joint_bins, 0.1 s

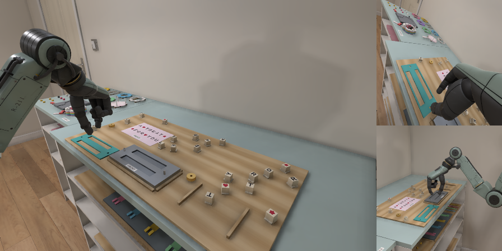R joints -35 13 124 24 -106 -27, 411 346 975, 0 0 -100, 26 96 0, 14, tips 19 33 148, 21 79 150, 8 53 90, -13 48 80. Torso joints 656. Base. Camera 644 -254 1220, 10 91 -40, 99 -11 -1

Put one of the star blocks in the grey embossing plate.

128 128 128 128 128 128 30 128 128 128 128 128 128 128 128 128 128 128 128 128 128 128 121
